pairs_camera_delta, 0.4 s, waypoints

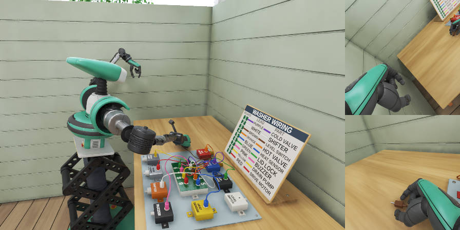R 47 183 1287, -31 48 82, 89 -15 42, 15, tips 16 26 124, 15 68 126, 6 44 74, -10 40 66, -21 39 60. L -298 -317 1629, 0 95 31, -100 0 2, 16, tips 15 -25 124, 16 -68 125, 7 -43 74, -10 -40 65, -21 -39 60. Base. Camera 594, 0 -95 -32

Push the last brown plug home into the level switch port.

R: position x=+1 y=+1 z=+0 rotation rx=+0.0 ry=+1.6 rz=+0.6 grip=-11 thumb thumb_x=-1 thumb_y=+7 thumb_z=+1 index index_x=+0 index_y=-9 index_z=+0 middle middle_x=+0 middle_y=+0 middle_z=+0 ring ring_x=+0 ring_y=+0 ring_z=+0 little little_x=-1 little_y=+0 little_z=-1 | L: position x=+0 y=-1 z=-1 grip=-1 thumb thumb_x=+0 thumb_y=-1 thumb_z=+0 index index_x=+0 index_y=+0 index_z=+0 middle middle_x=+0 middle_y=+0 middle_z=+0 ring ring_x=+0 ring_y=+0 ring_z=+0 little little_x=+0 little_y=+0 little_z=+0 | base forward=+0 left=+0 turn_left=+0.0
